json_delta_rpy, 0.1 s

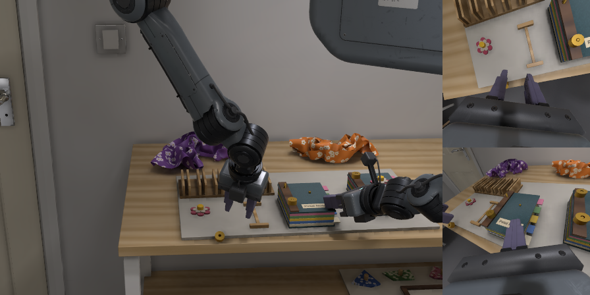R 359 244 68, 40 82 -41, 90 -44 0, 0. L 216 405 77, 38 26 -89, 19 -96 -20, 38. Base. Camera -919 -149 731, 82 43 -38, 47 -88 1

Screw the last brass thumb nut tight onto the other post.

{"left": {"position": {"x": -10.2, "y": 7.6, "z": -4.0}, "rotation": {"roll": -2.0, "pitch": -3.4, "yaw": 6.1}}}
